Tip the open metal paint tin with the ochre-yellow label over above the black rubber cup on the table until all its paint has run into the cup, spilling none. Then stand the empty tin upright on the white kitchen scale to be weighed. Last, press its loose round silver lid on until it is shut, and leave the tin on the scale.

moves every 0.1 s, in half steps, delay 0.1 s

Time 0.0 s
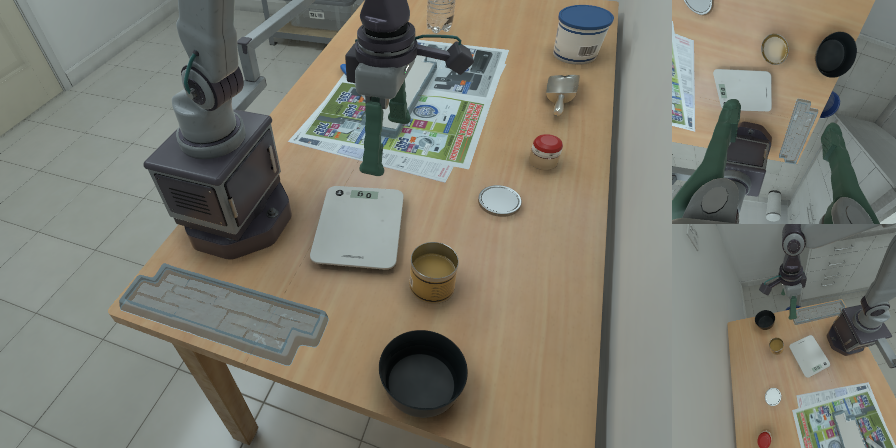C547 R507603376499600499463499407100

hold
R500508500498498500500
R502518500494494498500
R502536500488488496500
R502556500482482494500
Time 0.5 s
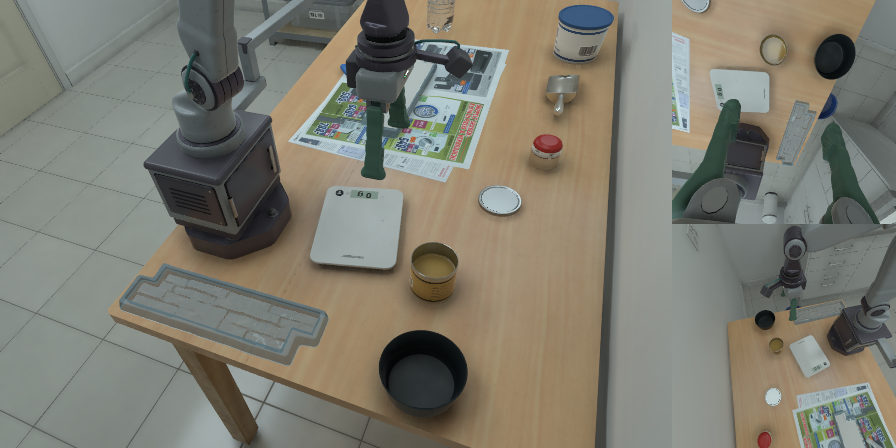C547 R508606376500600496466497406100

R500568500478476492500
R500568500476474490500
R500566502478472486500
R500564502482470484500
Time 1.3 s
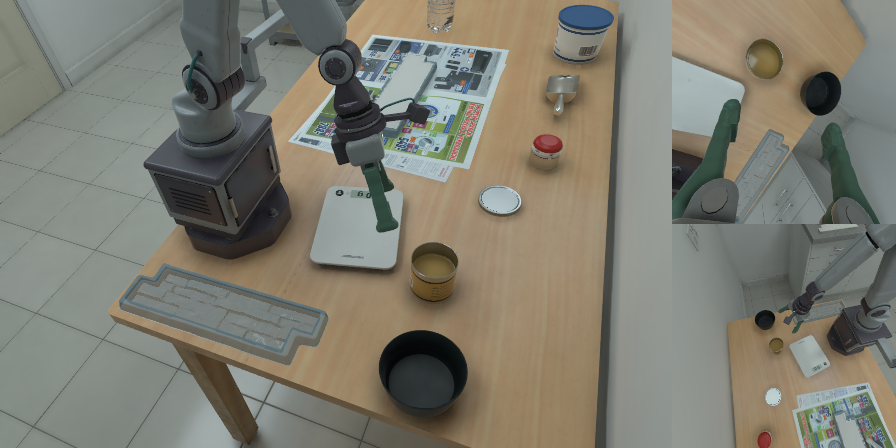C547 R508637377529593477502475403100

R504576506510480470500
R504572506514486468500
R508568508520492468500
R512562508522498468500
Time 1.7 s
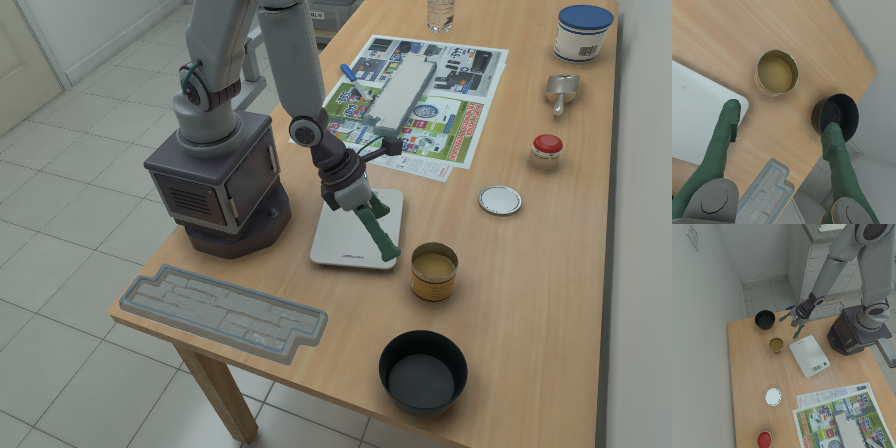C547 R509651379549586488508482402100

R514558506522500468500
R518554506520502470500
R520548504516502472500
R520538504512502476500
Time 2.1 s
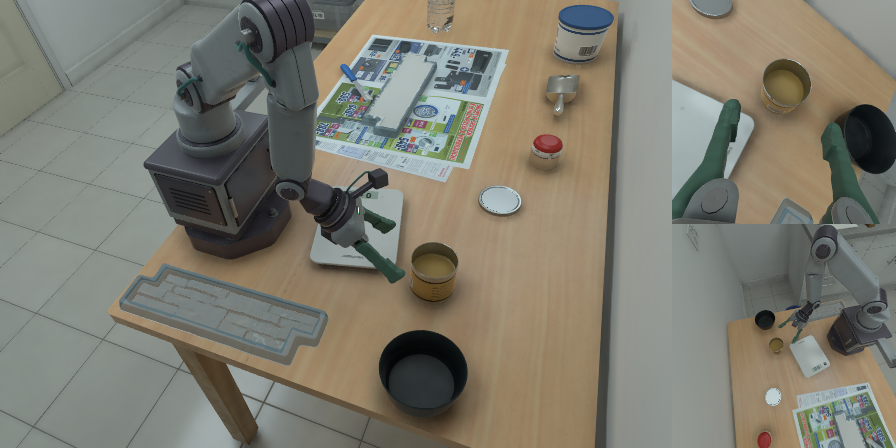C547 R512664380568574500505496400100

R516526502508500482500
R512516502504500488500
R508508500502500494500
hold
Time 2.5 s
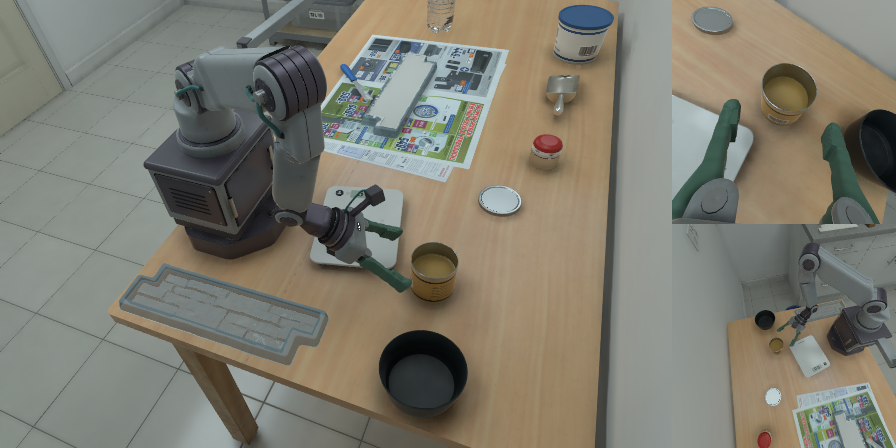C547 R515669381576565503505500400100

hold
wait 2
R508508500
R518516502
R528524502
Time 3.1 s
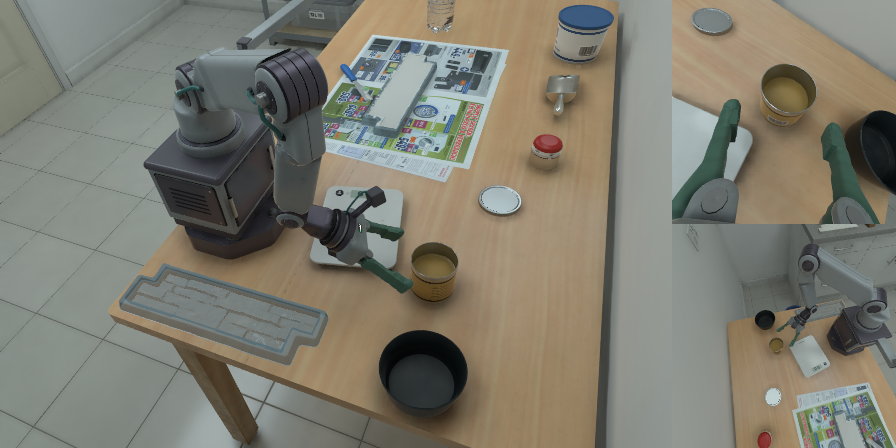C547 R516670381576564504505500400100

R536530502
R536530502
R534528504
R530526502
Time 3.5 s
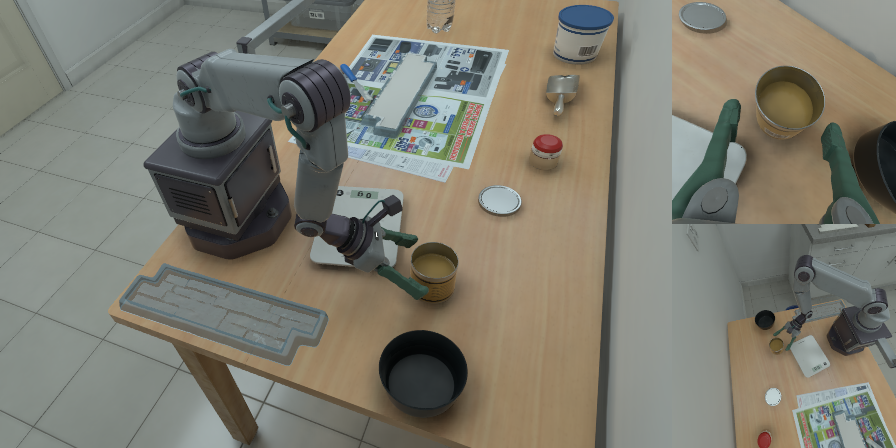C547 R524676381576564504505500400100

R526522502
R522518502
R518514500
R512510500
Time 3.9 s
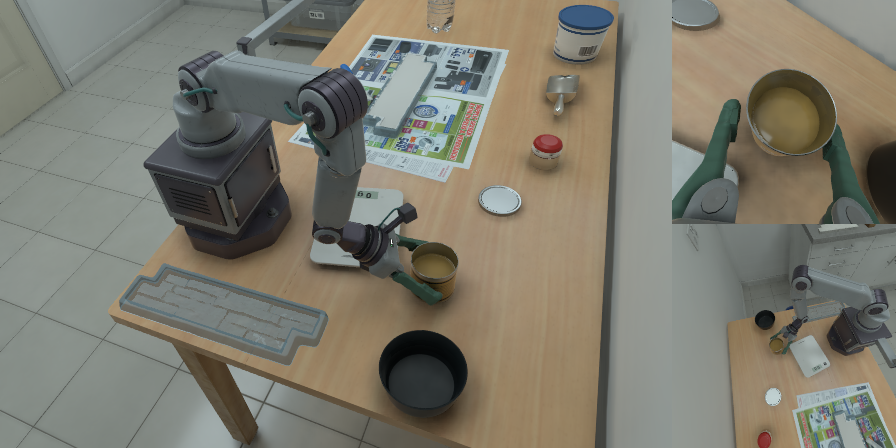C547 R529680382576565504505500400100

R506506500
hold
hold
hold
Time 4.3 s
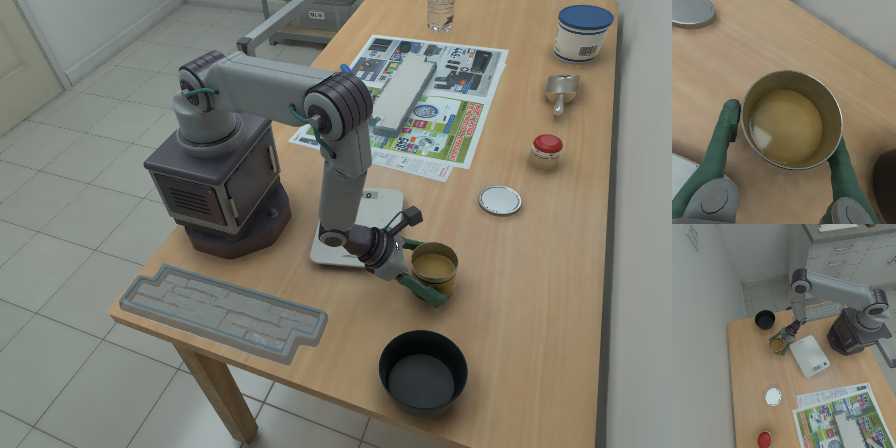C547 R530682382576565504505500400100

R500500500500500500469
hold
hold
hold
hold
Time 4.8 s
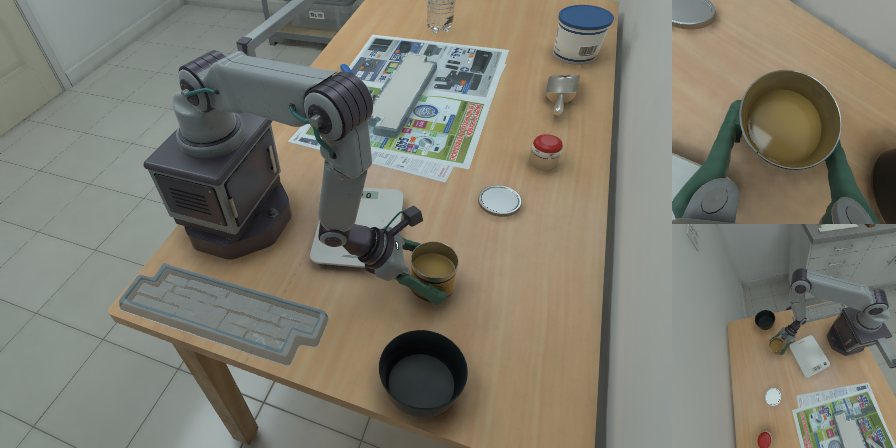C547 R530682382576565504505500400087

hold
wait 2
R500490500
R500478496
R496458486500502498500
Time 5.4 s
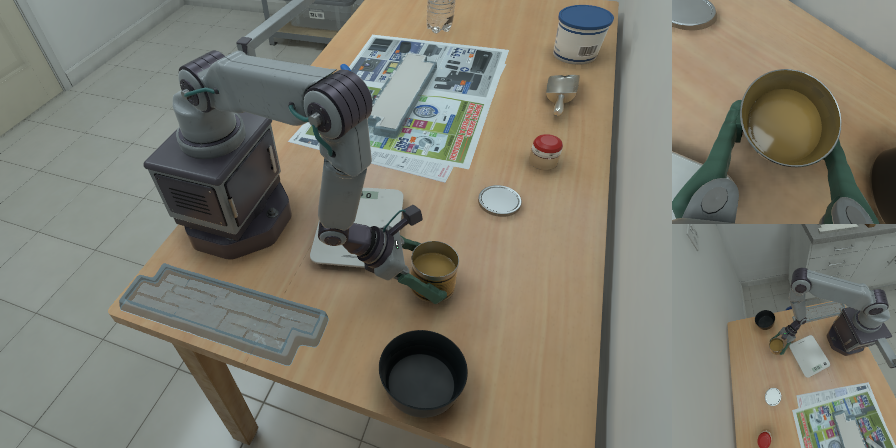C547 R530680381576565504505500400084

R488444470500504498500
R478438448500512500500
R470444432500518500500
R465456420500522500500
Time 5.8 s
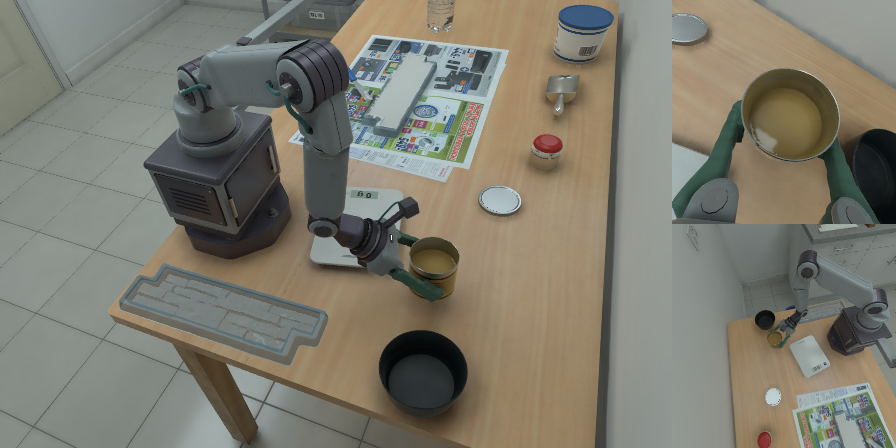C547 R527669373576565499499500400083

R463466414498526498500
R461474410498532500500
R459480410498534502500
R459486408496532504500
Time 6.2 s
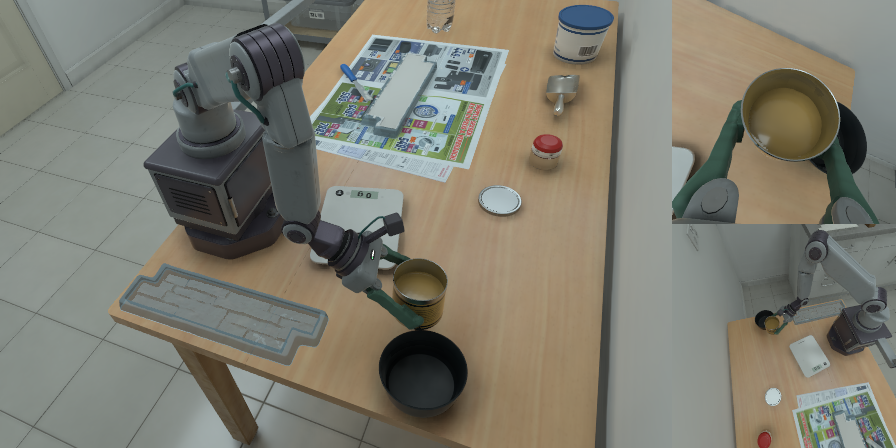C547 R517662353573565481475499403083

R459490408492530508500
R459494410490526514500
R459496414488522518500
R466498426488514518500
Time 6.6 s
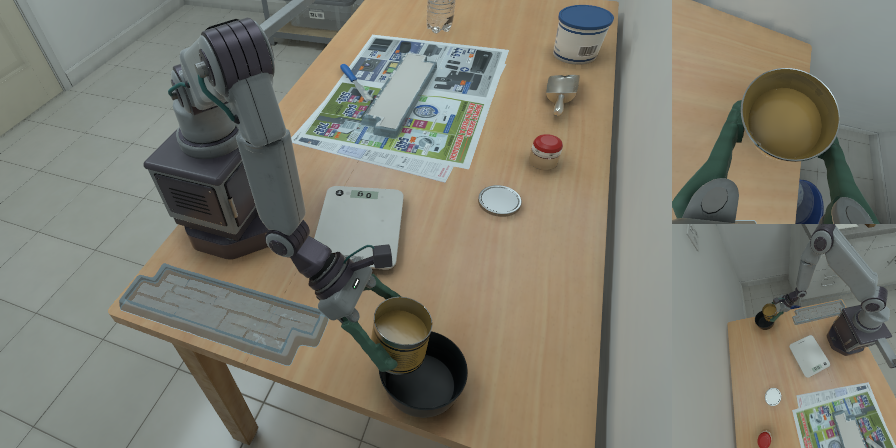C547 R509661336564569465459492409083

R472500442490508516500
R482502460492504512500
R490500476494502508500
R494500490
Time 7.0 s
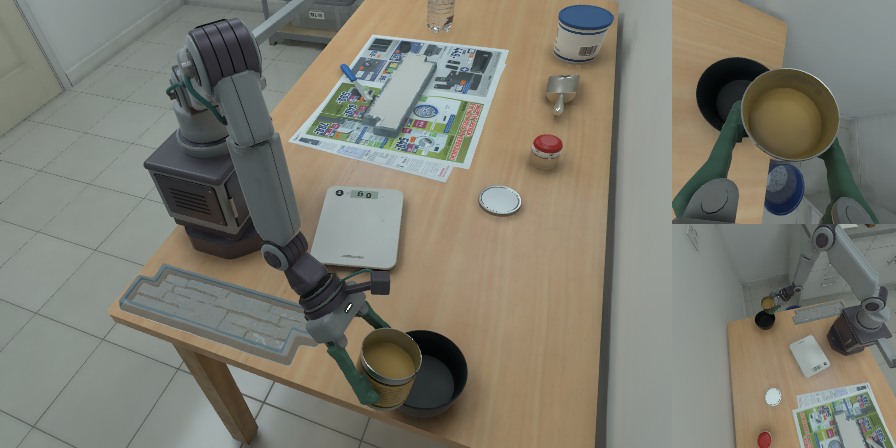C547 R504662325554573458456482412083

R498498498498500502500
hold
hold
hold
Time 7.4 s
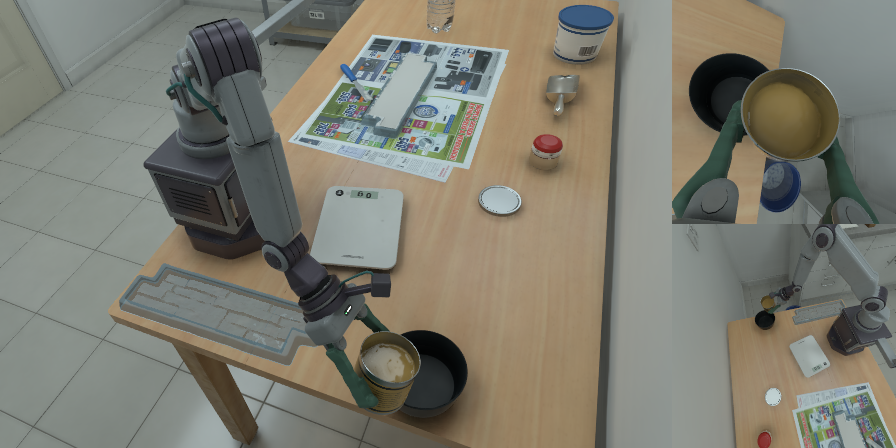C547 R503662324553573457456480412083

hold
hold
hold
hold
